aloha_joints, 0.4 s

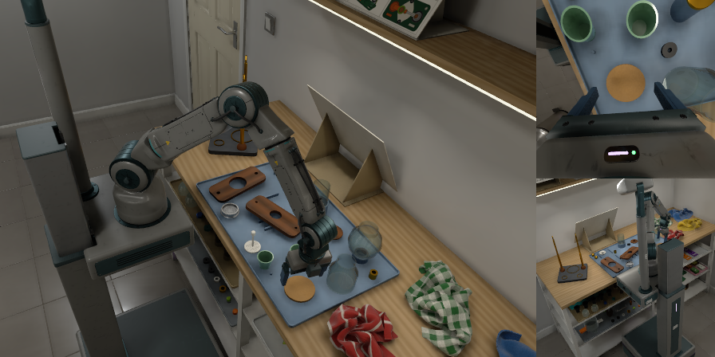R joints 38 46 -23 99 31 50 23, 380 -393 68, 4 17 -98, 98 -19 0, 102. Torso joints 601. Base. Camera -140 -964 1024, 43 65 -63, 86 -51 7
[0.661, 0.799, -0.394, 1.723, 0.547, 0.868, 0.403, 0.92, 0.601, 0.000, 0.000, 0.000]

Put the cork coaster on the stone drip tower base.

[0.686, 0.879, -0.357, 1.717, 0.584, 0.796, 0.370, 0.92, 0.601, 0.000, 0.000, 0.000]
